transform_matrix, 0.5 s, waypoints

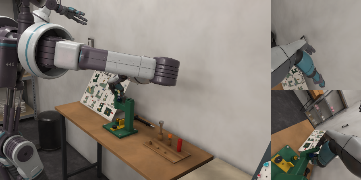R 569 -146 224, 38 0 -93, 13 99 6, 23, tips 21 28 153, 23 88 155, 9 55 86. L 756 336 645, 48 -84 -27, -71 -55 44, 119, tips 21 14 152, 30 -130 154, 6 -130 154. Base. Camera -735 -1159 837, 78 53 -33, 57 -82 5
right matrix: -0.916 0.133 0.379 0.569 0.144 0.990 0.001 -0.146 -0.375 0.055 -0.925 0.224; gripper: 0.023; thumb: 0.021 0.028 0.153; index: 0.023 0.088 0.155; middle: 0.009 0.055 0.086
left matrix: 0.517 -0.712 0.475 0.756 0.017 -0.547 -0.837 0.336 0.856 0.440 -0.271 0.645; gripper: 0.119; thumb: 0.021 0.014 0.152; index: 0.030 -0.130 0.154; middle: 0.006 -0.130 0.154
base: 0.000 0.000 0.000

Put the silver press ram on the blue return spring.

right matrix: -0.909 0.167 0.383 0.557 0.176 0.984 -0.012 -0.176 -0.378 0.057 -0.924 0.284; gripper: 0.034; thumb: 0.022 0.021 0.153; index: 0.022 0.095 0.155; middle: 0.009 0.054 0.093
left matrix: 0.517 -0.712 0.475 0.756 0.016 -0.547 -0.837 0.337 0.856 0.440 -0.271 0.645; thumb: 0.021 0.013 0.152
